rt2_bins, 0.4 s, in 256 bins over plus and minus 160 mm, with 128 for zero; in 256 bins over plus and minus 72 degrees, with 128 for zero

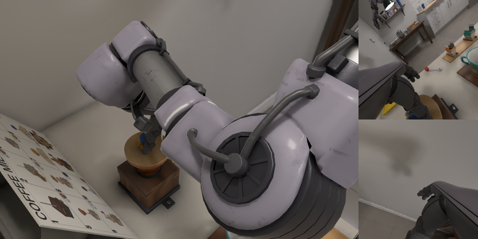R 487 -386 1169, 0 0 -100, 100 0 0, 96, tips 15 -12 123, 26 105 124, 5 106 125, -16 106 122, -40 102 103. L 320 392 945, 0 1 -100, -11 99 1, 90, tips 15 7 124, 25 -97 125, 5 -98 125, -11 -40 66, -27 -37 59. Base. Camera -80 621 1455, 60 -38 -70, -52 -85 2

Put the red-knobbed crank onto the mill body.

0 128 128 128 128 128 128 0 128 128 128 128 128 128 128 128 128 128 128 128 128 128 128 115 71 94 128 128 141 87 128 122 128 127 139 128 128 139 128 128 128 128 128 128 128 128 128 128
